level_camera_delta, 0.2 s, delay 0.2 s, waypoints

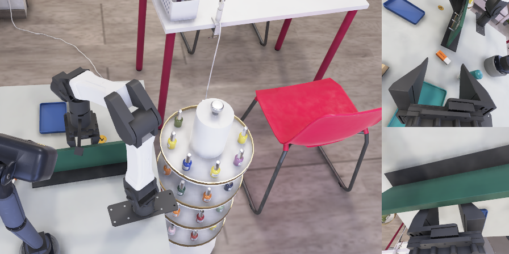R -163 1183 762, 2 99 -10, -97 0 -25, 42. L -431 1145 688, 79 56 24, 40 -18 -90, 75. Camera 2046, 10 80 60, 99 -13 0

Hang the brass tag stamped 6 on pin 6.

R500500501500500499486 L500500500
